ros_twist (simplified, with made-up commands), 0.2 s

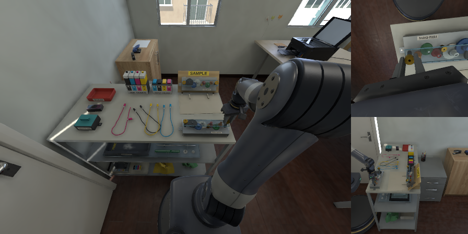R 418 -137 83, 0 0 -100, -19 98 0, 24. Base. Head 0 50. Camera 18 153 594, 64 0 -77, 0 -100 0

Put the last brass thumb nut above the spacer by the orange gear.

twist: {linear: {x: -0.001, y: -0.001, z: -0.002}, angular: {x: 0.00, y: 0.00, z: -1.94}}
gripper: {position: 0.001}
cmd_vel: {linear: {x: 0.000, y: 0.000}, angular: {z: 0.00}}
head: {pan: 0.00, tilt: 0.00}
